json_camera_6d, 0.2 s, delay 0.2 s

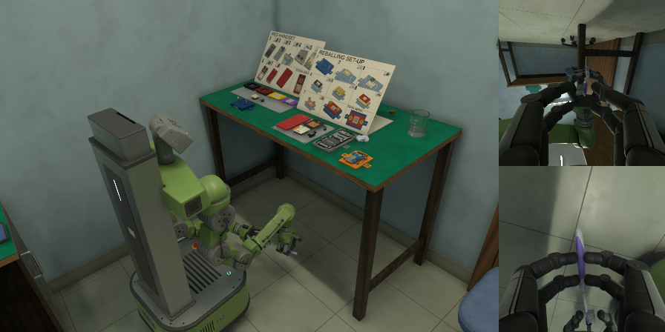R 187 424 1855, 7 84 55, -56 48 -67, 5, tips 18 -11 130, 18 10 130, -18 10 130, -18 -11 130. L 81 382 1892, 82 26 -50, 56 -48 67, 26, tips 18 21 146, 18 -21 147, -18 -21 147, -18 21 147. Base. Camera 1585, -8 -84 -54
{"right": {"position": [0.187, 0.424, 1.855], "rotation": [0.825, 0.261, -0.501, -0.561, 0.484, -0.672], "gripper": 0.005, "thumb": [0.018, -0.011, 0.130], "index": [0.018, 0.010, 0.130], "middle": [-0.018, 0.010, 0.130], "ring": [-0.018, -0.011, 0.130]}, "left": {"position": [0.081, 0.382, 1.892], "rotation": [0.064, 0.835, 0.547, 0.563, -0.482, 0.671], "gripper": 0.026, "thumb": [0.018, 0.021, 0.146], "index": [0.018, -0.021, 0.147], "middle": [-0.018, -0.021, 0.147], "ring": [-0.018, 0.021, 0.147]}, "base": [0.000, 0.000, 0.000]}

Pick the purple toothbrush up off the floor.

{"right": {"position": [0.187, 0.424, 1.855], "rotation": [0.825, 0.261, -0.501, -0.561, 0.484, -0.672], "gripper": 0.000, "thumb": [0.018, -0.009, 0.129], "index": [0.018, 0.005, 0.127], "middle": [-0.018, 0.003, 0.125], "ring": [-0.018, -0.002, 0.124]}, "left": {"position": [0.081, 0.382, 1.892], "rotation": [0.064, 0.835, 0.547, 0.563, -0.482, 0.671], "gripper": 0.021, "thumb": [0.018, 0.017, 0.146], "index": [0.018, -0.016, 0.147], "middle": [-0.018, -0.016, 0.147], "ring": [-0.018, 0.016, 0.147]}, "base": [0.000, 0.000, 0.000]}
